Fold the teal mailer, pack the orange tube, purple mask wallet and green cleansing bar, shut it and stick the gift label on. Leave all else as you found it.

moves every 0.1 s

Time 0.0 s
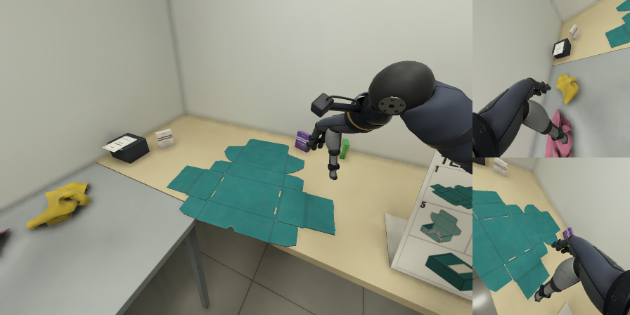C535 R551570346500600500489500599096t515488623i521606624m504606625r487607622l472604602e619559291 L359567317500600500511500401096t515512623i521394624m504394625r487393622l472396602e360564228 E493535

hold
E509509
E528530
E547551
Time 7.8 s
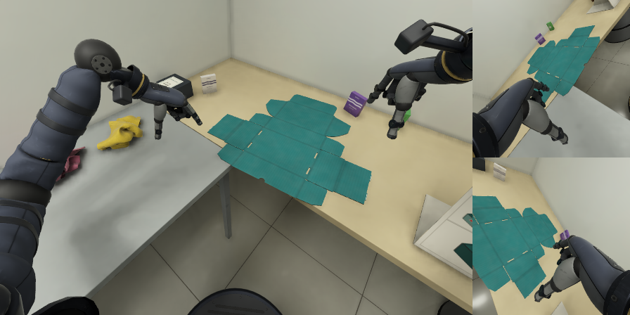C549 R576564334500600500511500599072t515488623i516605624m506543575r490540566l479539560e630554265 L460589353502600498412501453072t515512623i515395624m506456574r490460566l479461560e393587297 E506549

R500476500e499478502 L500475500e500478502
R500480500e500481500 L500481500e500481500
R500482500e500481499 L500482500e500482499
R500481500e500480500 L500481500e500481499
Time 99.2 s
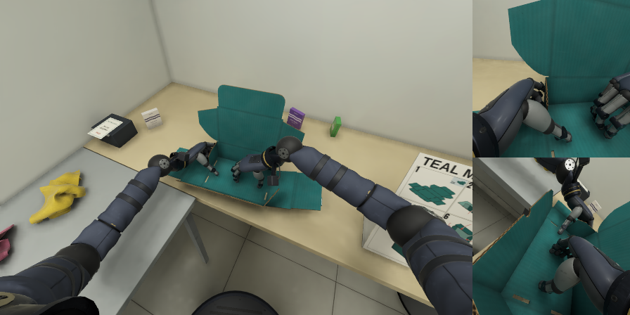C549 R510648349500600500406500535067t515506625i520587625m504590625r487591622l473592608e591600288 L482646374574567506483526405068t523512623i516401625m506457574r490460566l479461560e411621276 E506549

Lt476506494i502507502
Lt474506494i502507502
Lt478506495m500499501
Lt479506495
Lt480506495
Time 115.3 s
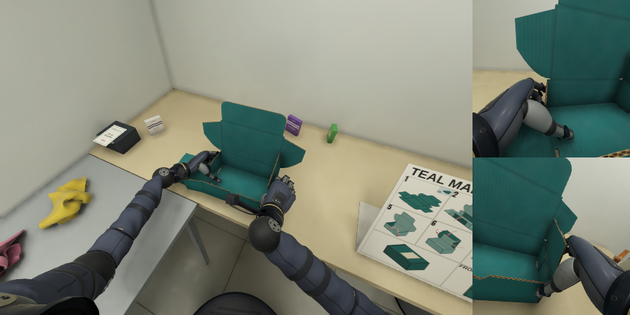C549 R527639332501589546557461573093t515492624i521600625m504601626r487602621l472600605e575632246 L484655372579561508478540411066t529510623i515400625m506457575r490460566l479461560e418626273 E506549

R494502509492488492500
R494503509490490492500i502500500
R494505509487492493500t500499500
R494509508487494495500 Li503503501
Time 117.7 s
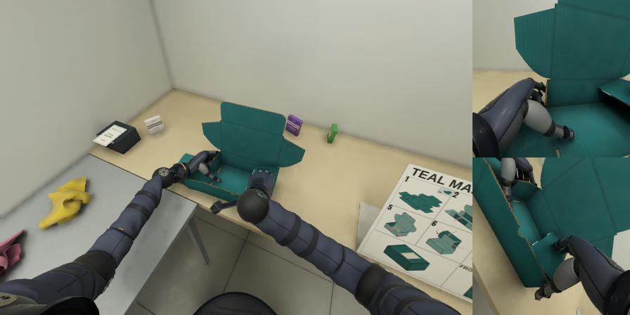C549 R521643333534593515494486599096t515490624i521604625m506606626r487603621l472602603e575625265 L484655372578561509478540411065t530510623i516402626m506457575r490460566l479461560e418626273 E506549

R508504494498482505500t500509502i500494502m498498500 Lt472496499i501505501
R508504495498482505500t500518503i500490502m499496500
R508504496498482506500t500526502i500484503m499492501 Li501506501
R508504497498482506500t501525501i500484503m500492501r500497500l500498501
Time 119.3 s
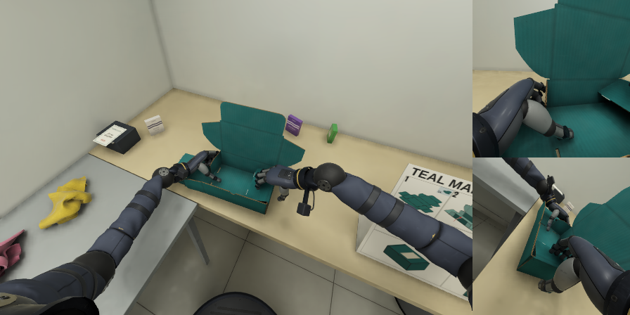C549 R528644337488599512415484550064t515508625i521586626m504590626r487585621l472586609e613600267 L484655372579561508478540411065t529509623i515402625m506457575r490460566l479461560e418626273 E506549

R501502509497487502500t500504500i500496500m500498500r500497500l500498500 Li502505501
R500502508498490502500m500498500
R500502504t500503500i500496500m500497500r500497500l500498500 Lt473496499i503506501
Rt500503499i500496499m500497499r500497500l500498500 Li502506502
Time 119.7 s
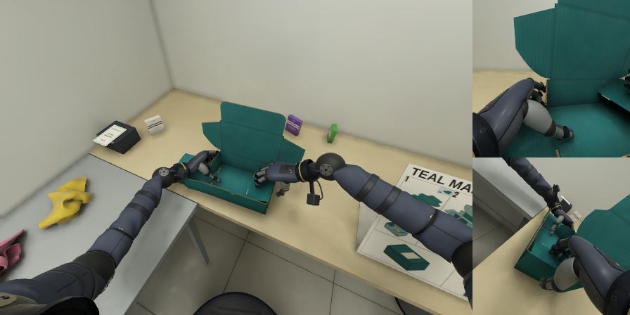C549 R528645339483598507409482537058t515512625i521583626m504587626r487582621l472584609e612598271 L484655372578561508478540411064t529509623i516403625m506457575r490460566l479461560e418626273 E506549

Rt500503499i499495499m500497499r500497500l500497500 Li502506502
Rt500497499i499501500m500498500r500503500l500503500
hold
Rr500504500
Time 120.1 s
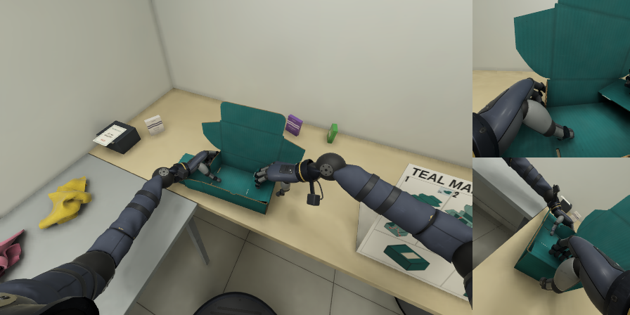C549 R528644339483598507409482537058t515512624i521584625m504585625r487583621l472585609e612598271 L484655372578562508478540411065t530509623i516402626m506457575r490460566l479461560e418626273 E506549

Ri500501500
R500502502
Rm500498500
Lt472495499
Ri500499500 Li501506501
hold
Rm500498500 Lt471495499
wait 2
Rm500497500 Li502506502
hold
Lt471496499
hold
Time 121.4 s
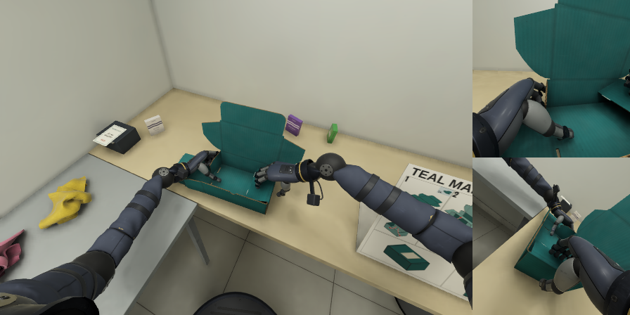C549 R528645339483598507409482537059t515510624i521584625m504584625r487584621l472586609e612598271 L484655372579561508478540411065t529509623i515401626m506457575r490460566l479461560e418626273 E506549

hold
Lt470495498
Li502506501
hold
Lt470495498i502505501
Lt470495499
Rm500497500
Lt470496498i502505501
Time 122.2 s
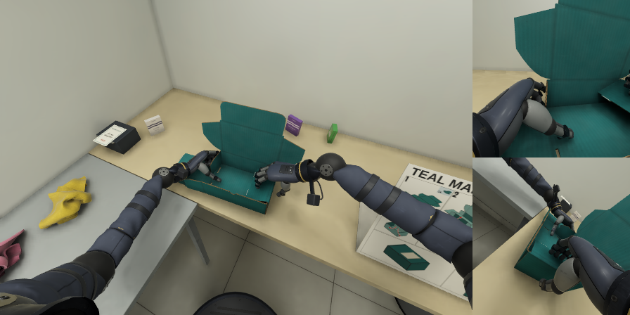C549 R528645339483598507409482537059t515510624i521584625m504584625r487584621l472586609e612598271 L484655372579561508478540411064t529509624i515402626m506457575r490460566l479461560e418626273 E506549

Rt500502500i500499500r500499500l501499500 Lt471497498
R500504503499500499500t500505500i500498500m500498500r500495500l501495500 Lt472497498
R500507504498499497500t500509500i500496500 Lt472496499i502505502
R500510504498499496500r500496500l500496500 Li502506502
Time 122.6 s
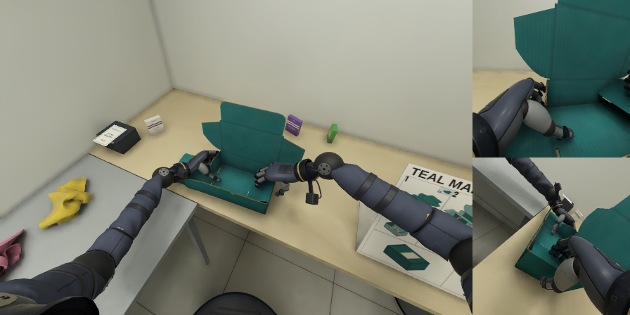C549 R528645339485599506408484537054t515514624i521583625m504584625r487580621l473582609e611598272 L484655372578562508478540411064t529509623i515402626m506457575r490460566l479461560e418626273 E506549

R499513504498499495500t500506500i500496500m500497500r500497500l500498500
R499515504497500494500t500505500i500495500m500496500r500496500l500496500
R498517504497500492500i500495500m500496500r500496500 Lt471496498
R497518504497500492500t500504500i500495500m500496500r500499500l500496500 Lt470496498i501506501
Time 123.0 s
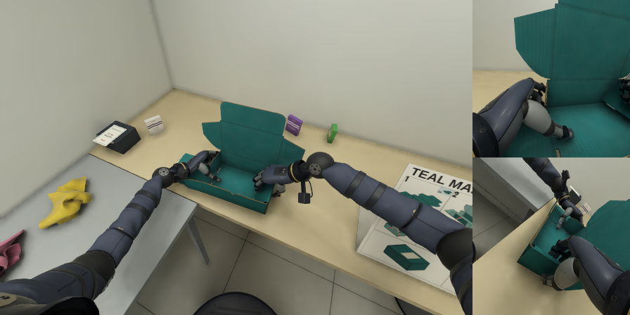C549 R527652340495600502407495537042t515522624i521578625m504579625r487576621l473578609e608598275 L484655372578561508478540411065t529509623i516402626m506457575r490460566l479461560e418626273 E506549

R496516504497500494500t500504500i500495500m500496500r500499500l500496500
R497512503498500496500t500504499i500495499m500496499l500496500 Lt469495498
R498506502t500506499i500495500m500496500l500497500 Li502505501
Rt501508499i500496500m500496500r500499500l500497500
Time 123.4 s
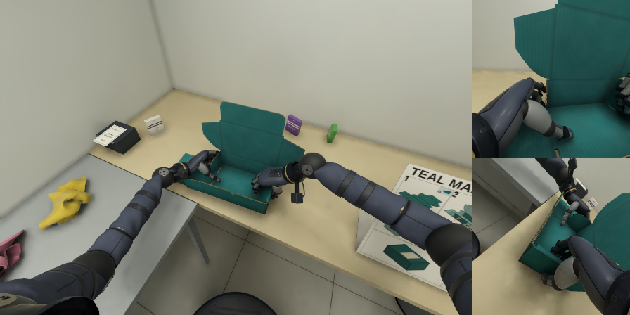C549 R526655340500600500407500537037t515522624i521574625m504575625r488576621l473573609e604599278 L484655372579561508478540411064t528509623i515403626m506457575r490460566l479461560e418626273 E506549

R500501502t501510498i500496500m500497500
R500501502t501511498i500496500m500497500r500499500l500498500
R501500501t501512497i500495499m500497499r500499500l500498500
R502499501t501513497i500494499m500496499r500498500
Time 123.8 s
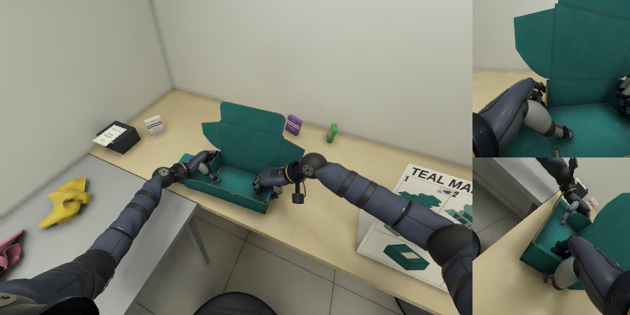C549 R527655340500600500407500537030t515526623i521572625m504572625r488575621l473571609e605599277 L484655372579561508478540411064t528509623i515403626m506457575r490460566l479461560e418626273 E506549

R502499501t501513497i500493499m500496499l500498500 Li503506502
R501498501t501513497i500493499m500496499r500498500
R501497501t501513497i500493499m500496499r500498500l500498500
R502497501t502514496i500491498m500495499r500498500l500498500
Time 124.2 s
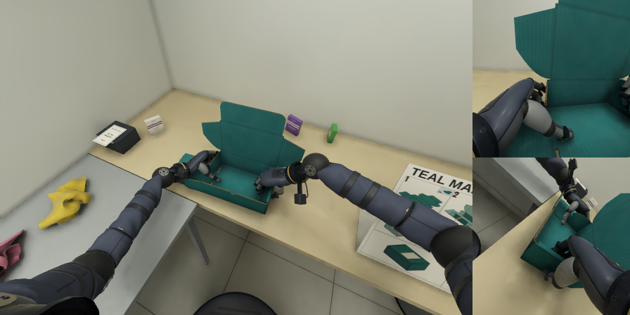C549 R528655339500600500407500537025t515530623i521570625m504570625r488572621l472569609e606599276 L484655372579561508479540411065t528509623i516402626m506457575r490460566l479461560e418626273 E506549

R503498501t502514496i500490498m500494499r500498500l500498500
R503498501t502515495i500489497r500498500l500498500 Li502506501
R503498501t501516495i499488497m500493498r500498500
Rt501516495i499486497m500492498r500497500 Lt470495498
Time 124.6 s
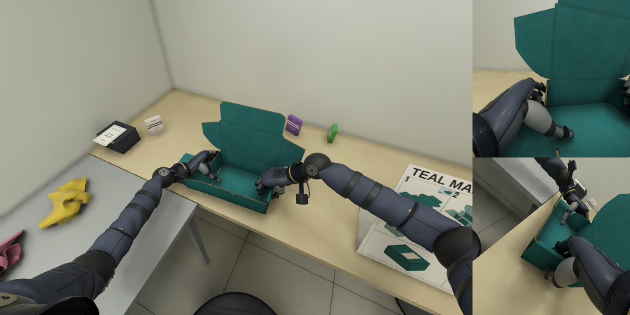C549 R529654339499600500407499537022t515533623i521570625m504570625r488570621l472567609e607599276 L484655372579561508478540411064t529509623i516403626m506457575r490460566l479461560e418626273 E506549

R502499501t501517494i499485496m500491497l500499500
Rt502518494m500490497r500497499
Rt502520493i500484496r500497499l500498500 Lt470496499
Rt502521492r500497499 Lt471496499
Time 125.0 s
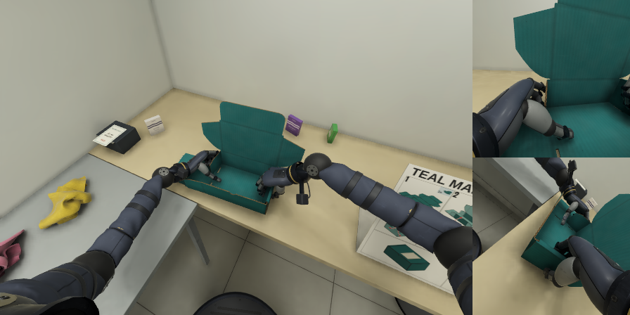C549 R529654339500600500407499537018t515534623i521567625m504567625r488567621l472565609e607598276 L484655372579561508478540411064t529509623i516403626m506457575r490460566l479461560e418626273 E506549

Rt502521491i499484495m501491497l500498500
Rt502522491i499484495m501491497r500498500 Li501505501
hold
Rt503523490i500485495r500498500l500499500
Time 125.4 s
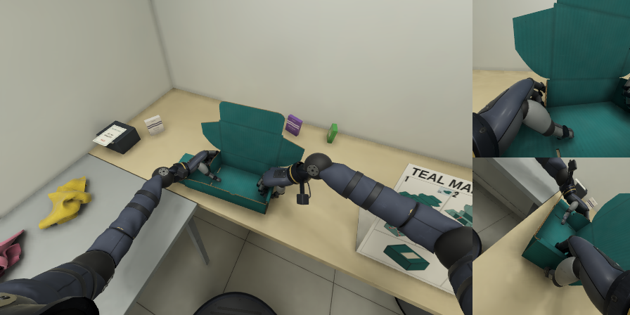C549 R529654339500600500407500537012t515536622i521563624m505564624r488565621l472564609e607598276 L483655372578562508478540411064t529509623i516403626m506457575r490460566l479461560e418625273 E506549

Rt503524490i499485495m500493498r500498500l500498500
Rt503525489i499485495m500493498r500498500 Lt470496498
Rt503526489i499485495m500493498r500498500l500498500
Rt503526488i500486495m500494498r500497500l500498500 Lt469496498
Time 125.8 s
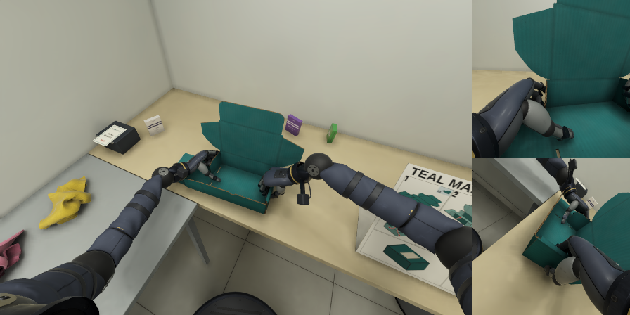C549 R530654339500600500407500537004t516540622i520558624m505559623r488563621l472561609e607598276 L483655372578562508478540411064t528509623i515403626m506457575r490460566l479461560e418625273 E506549

Rt503528486i500486494m500494498l500497500 Lt469495499i502505502
Rt503529485i499484494m500493498r500497499 Lt468494498
R497501502t504530484i499484493r500497499 Lt468495498
R497504502t504531483i499483493m500492497l501499500
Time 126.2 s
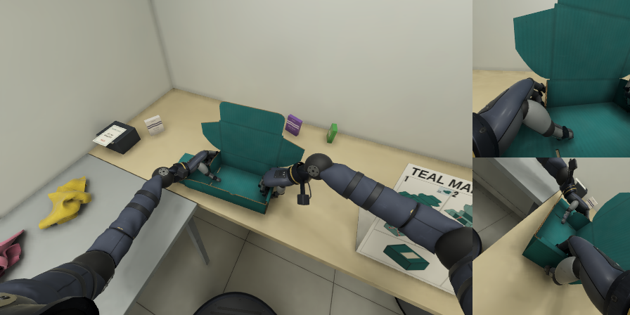C549 R530655339500600500407500537004t516540622i521558624m504558624r488560620l472559609e607598276 L483655372578561508478540411065t528509623i515401626m506457575r490460566l479461560e418626273 E506549

R497507502t504532483i499482493m500492497l501498500 Lt467494497i502507501
R497508501t503528486i499485494m500493497 Lt467494497i503506501
R497506501t501513495i500494498m500497499l499500500 Lt466494497
R498504501t501500500i501501500m500501500r500501500l499501500 Li503504501
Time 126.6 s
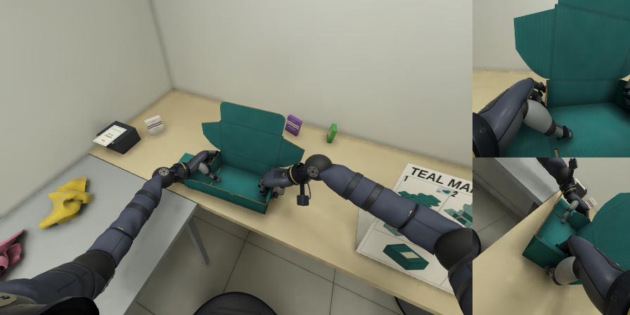C549 R530655339499600501407499537004t515539623i521557624m504558624r487559620l472558609e607599276 L483655372579561508478539411064t527509623i515402625m506457575r490460566l479461560e418626274 E506549

R498502501t500499500i500503500m500503500r500503500l500503500 L500513500504500503500
R498500501t500498500i500504500m500504500r500504500l500504500 L500514500503498504500t467495496i503505501
R499499501t500498499i500504500m500505500r500505500l500505500 L500513500503499504500
Rt500493500i500505501m500505501r500505501l500508500 Lt468495497
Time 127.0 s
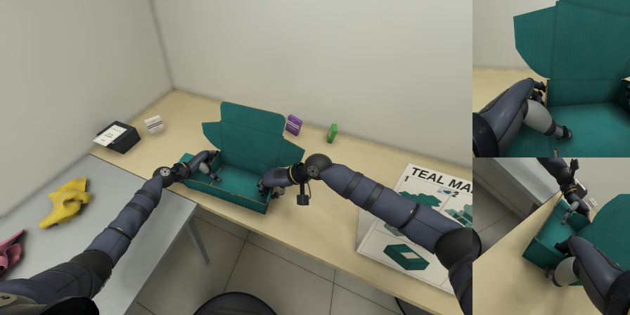C549 R529654339500600501407499537012t515535623i521561624m504562624r487563620l472562609e607599276 L484655372577563508480537409064t526509623i517403626m506457575r490460566l479461560e417625273 E506549

R500494503t500491501m500504501l500507500 Li501506502
R500485503500500501500t500493501i500503500m500503501l501505500 Lt469495497
R501474503501500503500i500502500r500501501 L499513499505501502500t470495497
R503466503501500504500r500501501 Lt471495497i500506501
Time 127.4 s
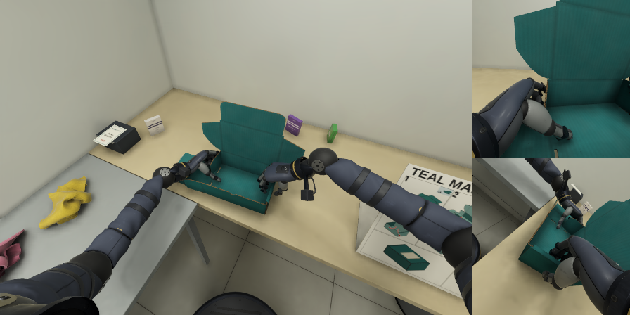C549 R529648339497600501407497537024t515527624i521565625m504566625r487566621l472569609e609597276 L484655372577563509480537409065t526509623i517402626m506457575r490460566l479461560e417625273 E506549

R507468502501500504500 Lt472496498
R511476499501500504500 L500513499i500506501
R512489499501500504500 Lt473495499
R509500499501500503500i500501500 Lt473496498i500504501
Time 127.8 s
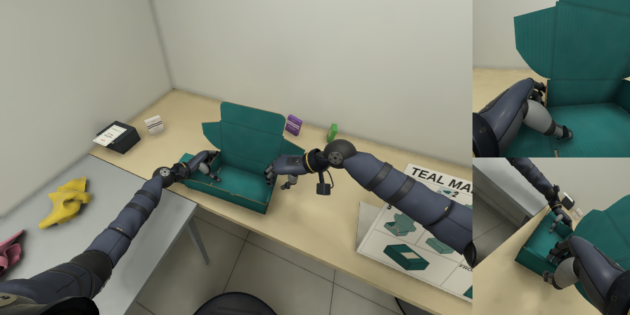C549 R533637338491600504407491537024t515527624i521566625m504566625r487567622l473569609e614593272 L483655372577563509480537409064t527509623i516403626m506457575r490460566l479461560e417625273 E506549

R504508500 Lt474497498
R501510502e501500499
R500513502t500500501
R501516502i500502501 Lt475497499
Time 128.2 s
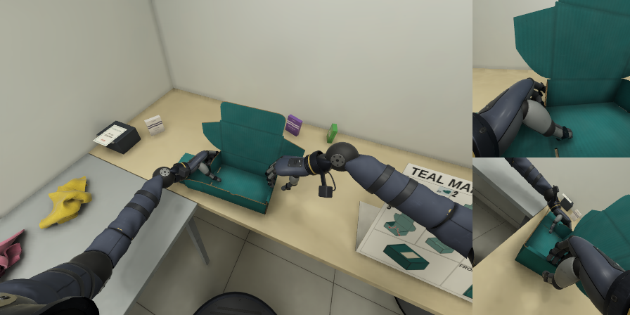C549 R534637338489599506408487537023t515527624i521565624m504565624r487567622l473569609e615593272 L484655373577563509480538410064t527508623i515402626m506457575r490460566l479461560e417625273 E506549

R502517502
R502517501i499503502m500502501 Li501505501
Ri499504503
Ri499505503m500503502 Lt473497498
hold
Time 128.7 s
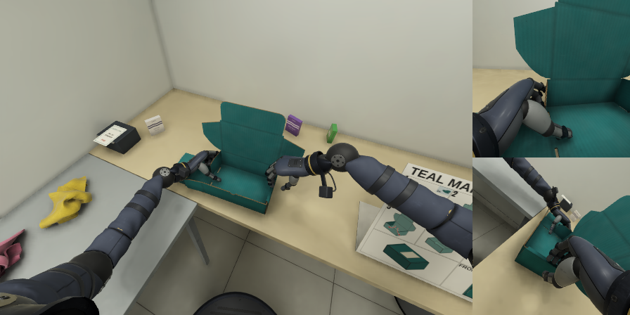C549 R534637339488599506408486536023t515527625i521564625m504566625r487567622l473569609e615593271 L483655373577563509480538410063t527508623i515402625m506457575r490460566l479461560e417625274 E506549

Ri500507503 Lt472497498
Ri500507502m500503501
Ri500508502
Rm500503501 Lt472496498
Ri501509502 Lt471496498i502506501
Li502506502
Ri501509502m500503501 Li502506502
R501518502i500510502 Lt470496498i502507502
hold
Ri500510502 Lt472497498i502508502
Lt471497497i502507501
